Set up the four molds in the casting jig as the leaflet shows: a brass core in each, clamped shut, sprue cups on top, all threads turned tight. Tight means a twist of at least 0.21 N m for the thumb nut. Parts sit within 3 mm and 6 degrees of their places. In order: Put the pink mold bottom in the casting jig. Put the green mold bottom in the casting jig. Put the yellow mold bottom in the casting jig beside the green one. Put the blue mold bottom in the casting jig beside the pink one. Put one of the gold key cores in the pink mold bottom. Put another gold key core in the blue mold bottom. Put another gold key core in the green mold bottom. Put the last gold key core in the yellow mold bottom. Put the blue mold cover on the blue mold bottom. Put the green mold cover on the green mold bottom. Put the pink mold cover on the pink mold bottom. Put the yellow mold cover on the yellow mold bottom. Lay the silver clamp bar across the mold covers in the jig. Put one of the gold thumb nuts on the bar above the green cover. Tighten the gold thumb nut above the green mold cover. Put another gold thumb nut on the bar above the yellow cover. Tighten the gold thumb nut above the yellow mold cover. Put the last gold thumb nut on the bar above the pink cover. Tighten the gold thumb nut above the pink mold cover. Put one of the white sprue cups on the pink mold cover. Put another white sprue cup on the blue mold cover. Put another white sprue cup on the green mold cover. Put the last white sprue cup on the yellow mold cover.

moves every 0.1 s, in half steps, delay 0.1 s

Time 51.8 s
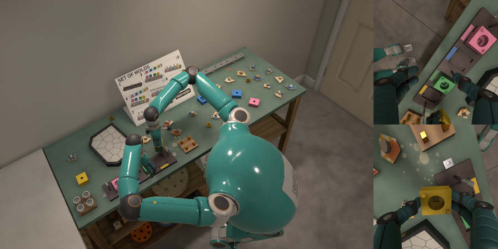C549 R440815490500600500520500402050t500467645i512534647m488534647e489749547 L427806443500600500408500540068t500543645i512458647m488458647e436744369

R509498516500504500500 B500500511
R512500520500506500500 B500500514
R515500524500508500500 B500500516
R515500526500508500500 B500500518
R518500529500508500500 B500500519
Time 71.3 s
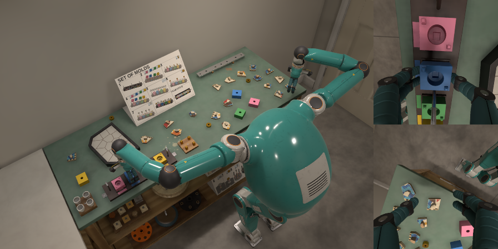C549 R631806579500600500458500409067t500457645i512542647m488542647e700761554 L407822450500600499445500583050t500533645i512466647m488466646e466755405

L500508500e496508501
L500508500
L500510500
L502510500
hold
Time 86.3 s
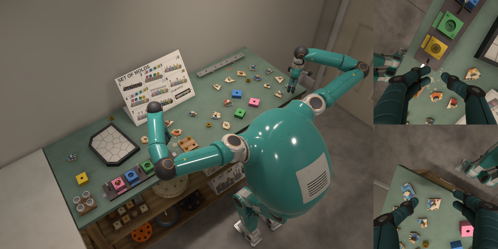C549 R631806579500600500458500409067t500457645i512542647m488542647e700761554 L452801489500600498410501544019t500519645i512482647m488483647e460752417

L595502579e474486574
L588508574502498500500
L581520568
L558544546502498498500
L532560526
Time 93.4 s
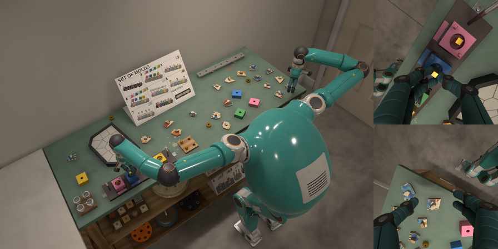C549 R631806579500600500458500409067t500457645i512542647m488542647e700761554 L407817451503600496408504540000t500510646i512488648m488497645e465754407

L500500500
hold
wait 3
L500502502
L498504502
L500504502
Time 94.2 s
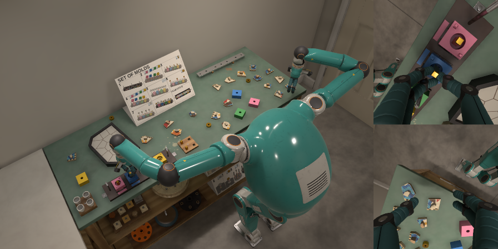C549 R631806579500600500458500409067t500457645i512542647m488542647e700761554 L407817451503600496408504540000t500510646i512489648m488497645e465754407

L500504500500502500500
L500506500500504500500
L500506500500506500500
L500504500500508500500
L500504500500508500500
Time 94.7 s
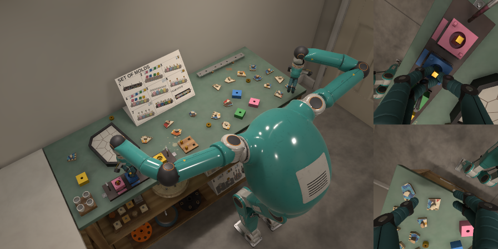C549 R631806579500600500458500409067t500457645i512542647m488542647e700761554 L407819451503600496410504544000t500510646i512489647m488497645e465754408

hold
hold
Lt500495498i500509497
Lt500498499i500503499
Lt500501500i500499500m500499500
Lt500503500i500498500m500497500
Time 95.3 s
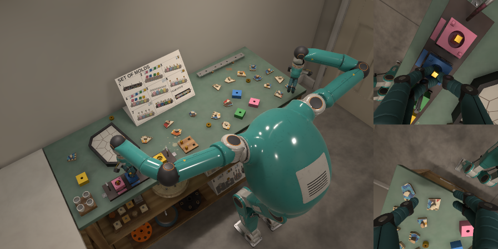C549 R631806579500600500458500409067t500457645i512542647m488542647e700761554 L407819451503600496411504545001t500510646i512488648m488497645e465754407

Lt500504500i500497499m500496500
Lt500505500i500497499m500495500
Lt500509500i500494499m500490501
Lt500509501i500497500m500490502
Lt500509501i500499500m500491502
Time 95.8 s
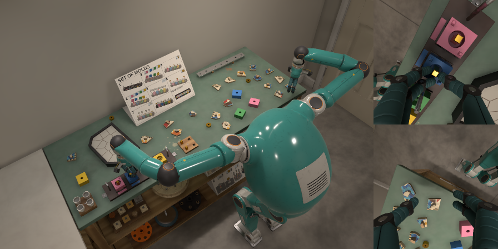C549 R631806579500600500458500409067t500457645i512542647m488542647e700761554 L407819451503600496411504545012t500516645i512482647m488490645e465754407

hold
hold
hold
hold
L500478500
L500450500t500501500
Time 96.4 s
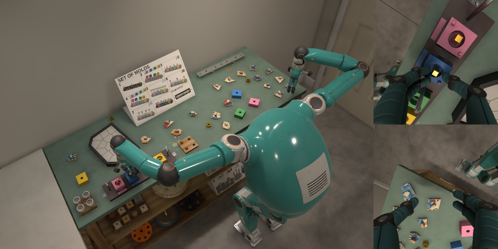C549 R631806579500600500458500409067t500457645i512542647m488542647e700761554 L408818451503600496411504545022t500522646i512482647m488483646e465754407

L505426503t500498500
L514420509t500497500
L536442528500500500500t500497500
L559470550
L579488568502500500500e503504493
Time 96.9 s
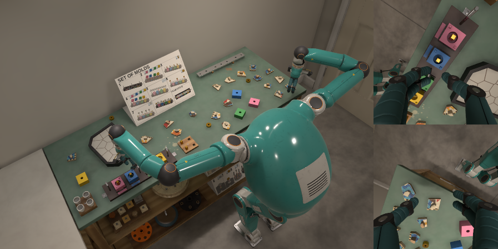C549 R631806579500600500458500409067t500457645i512542647m488542647e700761554 L413801456502600496411504545020t500520646i512482647m488483646e466753406

L593498577e500506498
L598500581502498500500
L599502580502498500500
L598500581
L598500583502500500500
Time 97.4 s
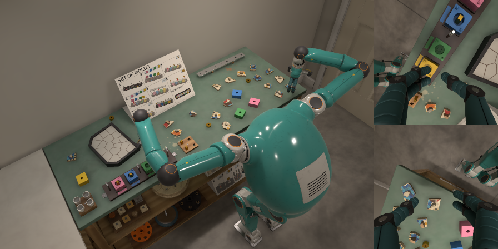C549 R631806579500600500458500409067t500457645i512542647m488542647e700761554 L439800477501600497411502545019t500519646i512482647m488483646e464753410

L598500583
L598502581502500500500
L590506574
L578512564502498500500e479488561
L554538544
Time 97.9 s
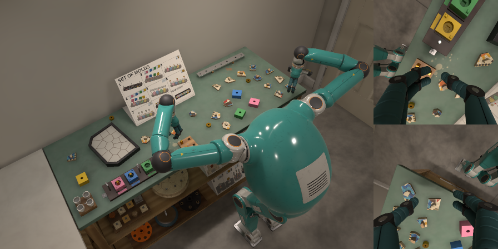C549 R631806579500600500458500409067t500457645i512542647m488542647e700761554 L465801498500600498410501545019t500519646i512482647m488483646e457750427

L527562523504500499500
L510570508
L502558502
L500532500
L500510500
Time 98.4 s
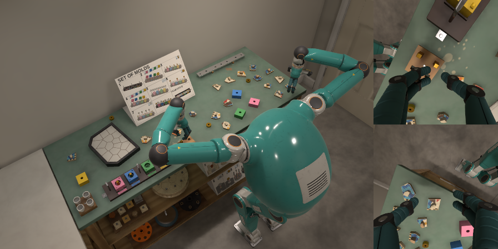C549 R631806579500600500458500409067t500457645i512542647m488542647e700761554 L471816503500600500410500544019t500519646i512482647m488483646e455752430

hold
hold
L498514498
L498530498
L498536498
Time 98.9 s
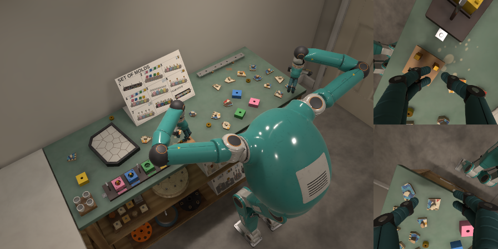C549 R631806579500600500458500409067t500457645i512542647m488542647e700761554 L471820503500600500410500544019t500519646i512482647m488483646e455753430

L498530500500502500500
L500518500
hold
hold
hold
L500502500t500495500i500506500m500505500
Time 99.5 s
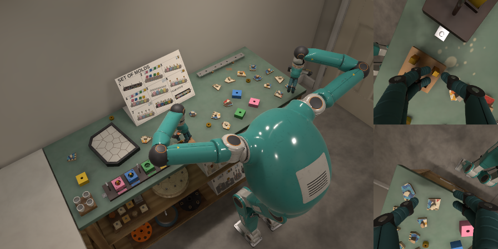C549 R631806579500600500458500409067t500457645i512542647m488542647e700761554 L471824502500600500411500545019t500519646i512482647m488483646e455754430

hold
Lt500495500i500506500m500505500
Lt500495500i500506499m500505500
L498500500t500495500i500506499m500505500
Lt500499500i500501500m500505500
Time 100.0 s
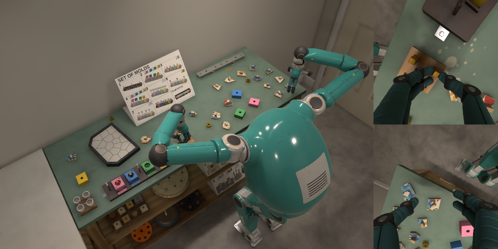C549 R631806579500600500458500409067t500457645i512542647m488542647e700761554 L470824503500600500411500545006t500513646i512489647m488490647e455754430

Lm500505500
Lt500497499i500503499m500501500
Lt500494498i500506498m500502499
Lt500491497i500508497m500503498
Li500509497m500504498
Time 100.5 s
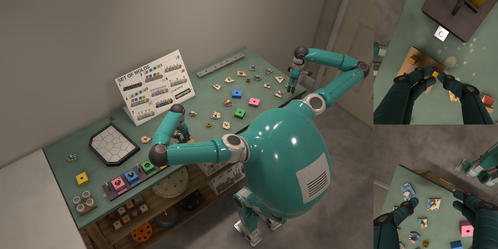C549 R631806579500600500458500409067t500457645i512542647m488542647e700761554 L470824503500600500411500545002t500511646i512488648m488494646e455754430

Lt500492497i500510496
L500496500
L500476500
L500448500
L497416496
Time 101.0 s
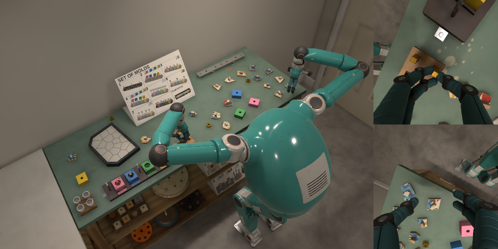C549 R631806579500600500458500409067t500457645i512542647m488542647e700761554 L470819503500600500411500545000t500510645i512488648m488497645e455753429

L492396491
L475404474
L450428455
L428460435
L413486419
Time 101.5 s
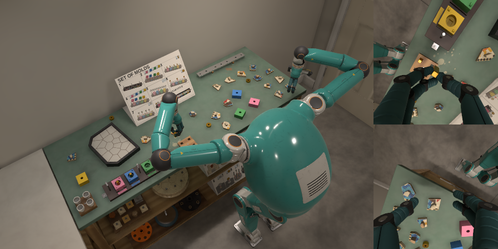C549 R631806579500600500458500409067t500457645i512542647m488542647e700761553 L460797493501600501411500545000t500510645i512488648m488497645e460751419

L406498415
L406500417498498502500e528516444
L408504416
L413512421
L431532438
